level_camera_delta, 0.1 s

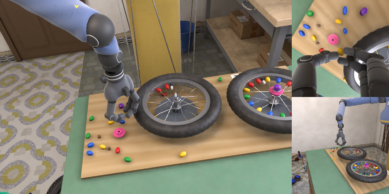R -152 680 659, 2 100 -2, 69 0 72, 2, tips 0 -15 159, 15 16 161, -15 3 158. Camera 789, -8 67 74, 99 11 0

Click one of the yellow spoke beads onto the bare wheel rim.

R536487538501504499498t500505498i500492496m500501500
